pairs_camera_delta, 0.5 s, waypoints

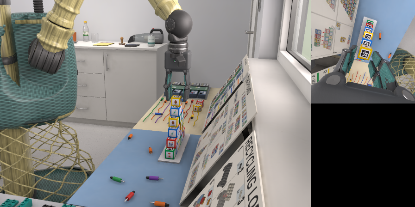R 74 -30 1044, 0 96 29, -97 -7 25, 44. Base. Camera 1168, 0 -96 -29

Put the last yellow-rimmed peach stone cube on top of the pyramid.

position x=-38 y=-45 z=-3 grip=+40 | base forward=+0 left=+0 turn_left=+0.0
